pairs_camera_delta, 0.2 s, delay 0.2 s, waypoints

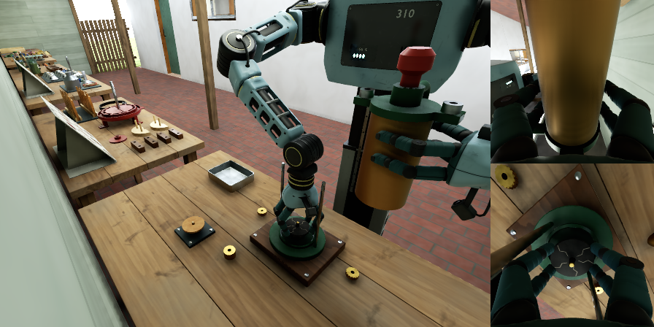R 138 163 678, 5 86 51, -99 10 -8, 49, tips 19 -32 131, 19 33 131, -19 34 131, -19 -33 131. L 242 -39 409, -66 -36 66, -75 36 -55, 76, tips 19 46 131, 19 -46 131, -19 -46 131, -19 46 131. Base. Camera 566, -4 -86 -51

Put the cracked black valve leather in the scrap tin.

R: position x=-4 y=-49 z=-28 rotation rx=-0.1 ry=+0.3 rz=+0.5 grip=-14 thumb thumb_x=+0 thumb_y=+10 thumb_z=-2 index index_x=+0 index_y=-16 index_z=-3 middle middle_x=+0 middle_y=-15 middle_z=-2 ring ring_x=+0 ring_y=+15 ring_z=-3 | L: position x=+0 y=-5 z=-2 rotation rx=+0.2 ry=-0.4 rz=-0.2 grip=-15 thumb thumb_x=-1 thumb_y=-38 thumb_z=-8 index index_x=+0 index_y=+57 index_z=-19 middle middle_x=+0 middle_y=+57 middle_z=-19 ring ring_x=+0 ring_y=-57 ring_z=-19 | base forward=+0 left=+0 turn_left=+0.0
